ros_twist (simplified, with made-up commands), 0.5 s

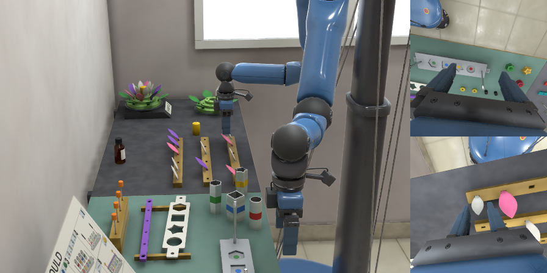R 331 -253 882, -1 0 -100, -1 100 0, 38. L 255 699 1029, 0 0 -100, 0 100 0, 94. Base. Camera 446 1746 1729, -2 -92 -40, -100 2 -1

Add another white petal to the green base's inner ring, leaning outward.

right_twist: {linear: {x: -0.001, y: 0.000, z: -0.020}, angular: {x: 0.00, y: -0.01, z: 0.01}}
right_gripper: {position: 0.035}
left_twist: {linear: {x: 0.000, y: 0.000, z: 0.000}, angular: {x: 0.00, y: 0.00, z: 0.00}}
left_gripper: {position: 0.094}
cmd_vel: {linear: {x: 0.000, y: 0.000}, angular: {z: 0.000}}
